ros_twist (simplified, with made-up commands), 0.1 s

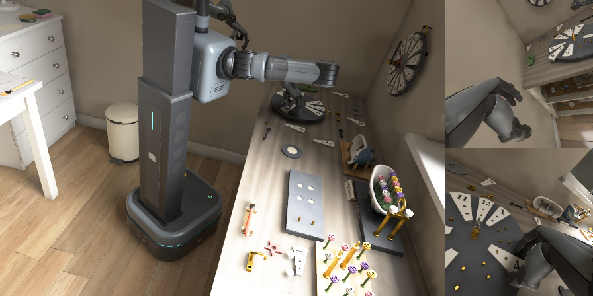R 457 -270 815, 3 8 -100, -2 -100 -8, 44, tips 16 16 124, 26 74 124, 6 77 125, -13 41 60. L 562 191 943, 0 0 -100, -84 54 0, 53, tips 17 -13 124, 27 -81 125, 6 -82 125, -13 -40 67. Base. Camera -839 -865 1530, 64 47 -60, 67 -73 15

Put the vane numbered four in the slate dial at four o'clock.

right_twist: {linear: {x: 0.063, y: -0.043, z: 0.108}, angular: {x: -0.01, y: 0.00, z: 0.44}}
right_gripper: {position: 0.050}
right_thumb: {thumb_x: 0.001, thumb_y: 0.031, thumb_z: 0.007}
right_index: {index_x: 0.000, index_y: 0.000, index_z: 0.000}
right_middle: {middle_x: 0.000, middle_y: 0.000, middle_z: 0.000}
right_ring: {ring_x: 0.000, ring_y: 0.000, ring_z: 0.000}
left_twist: {linear: {x: 0.056, y: -0.259, z: -0.030}, angular: {x: -0.03, y: -0.02, z: -0.12}}
left_gripper: {position: 0.053}
left_thumb: {thumb_x: 0.000, thumb_y: 0.000, thumb_z: 0.000}
left_index: {index_x: 0.000, index_y: 0.000, index_z: 0.000}
left_middle: {middle_x: 0.000, middle_y: 0.000, middle_z: 0.000}
left_ring: {ring_x: 0.000, ring_y: 0.000, ring_z: 0.000}
cmd_vel: {linear: {x: 0.000, y: 0.000}, angular: {z: 0.00}}
